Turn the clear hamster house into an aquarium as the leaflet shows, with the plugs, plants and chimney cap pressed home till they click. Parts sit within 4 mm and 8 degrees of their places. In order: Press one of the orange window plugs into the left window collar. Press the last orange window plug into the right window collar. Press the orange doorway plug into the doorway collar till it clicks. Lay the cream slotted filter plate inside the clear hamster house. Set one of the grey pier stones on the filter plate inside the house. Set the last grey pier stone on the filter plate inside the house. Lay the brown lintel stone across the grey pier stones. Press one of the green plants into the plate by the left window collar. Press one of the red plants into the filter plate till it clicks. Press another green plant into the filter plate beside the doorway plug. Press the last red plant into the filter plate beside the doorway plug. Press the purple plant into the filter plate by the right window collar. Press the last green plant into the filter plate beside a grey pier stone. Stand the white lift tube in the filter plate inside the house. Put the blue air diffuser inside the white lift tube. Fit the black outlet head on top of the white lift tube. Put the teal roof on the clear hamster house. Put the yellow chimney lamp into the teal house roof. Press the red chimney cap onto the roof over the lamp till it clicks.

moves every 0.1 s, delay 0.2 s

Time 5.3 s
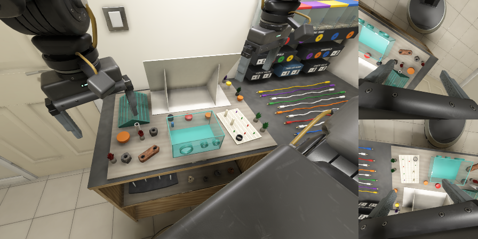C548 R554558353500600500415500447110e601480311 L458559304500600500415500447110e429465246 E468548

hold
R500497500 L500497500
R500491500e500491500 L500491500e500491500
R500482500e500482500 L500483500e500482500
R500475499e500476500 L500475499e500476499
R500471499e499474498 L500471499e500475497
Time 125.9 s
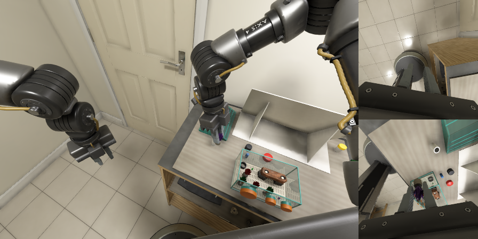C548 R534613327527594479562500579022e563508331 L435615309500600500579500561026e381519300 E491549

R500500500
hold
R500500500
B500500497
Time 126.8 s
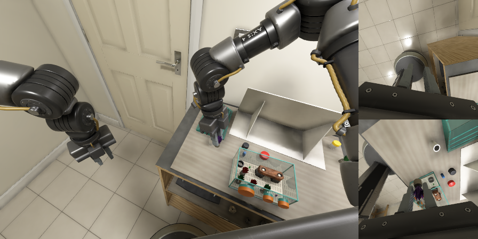C548 R534614327527594479562500579022e563509332 L435615309500600500579500561026e381519300 E491549

B500500433
B500500429
B500500426
R501500499 L501499500 B500500425
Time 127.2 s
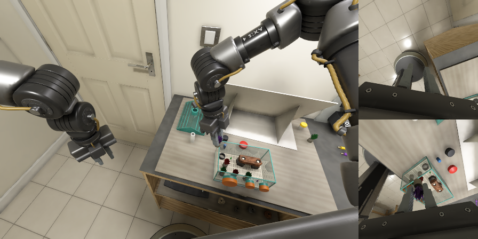C548 R534614327527594479562500578022e566509330 L435615310500600500580500561026e383519303 E491549

L501499500 B500500427
B500500433
B500500439
L499500499 B500500449
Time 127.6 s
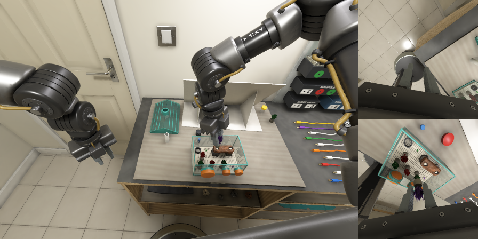C548 R534615327527594479562500578022e563509332 L435615310500600500580500561026e381519300 E491549

R498499499 B500500460
R498499500 L498500499 B500500472
B500500485
R498500500 L498500499
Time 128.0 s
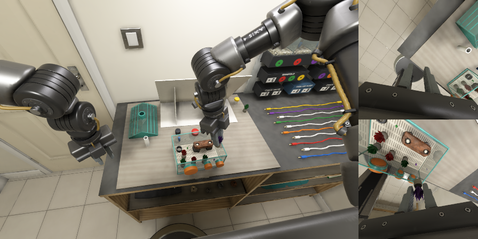C548 R534614327527594479562500579022e563509331 L435615310500600500580500561026e381519301 E491549

hold
hold
hold
hold
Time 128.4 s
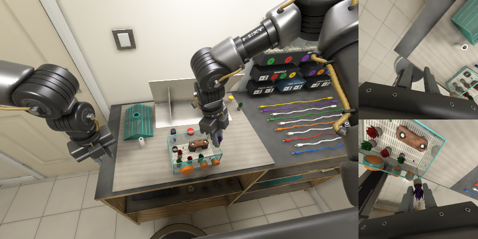C548 R534614327527594479562500579022e563509332 L435615309500600500579500561026e381519300 E491549

R496511501500499500500e497514506
R492523501e495529511
R493534501
R497539501500499500500
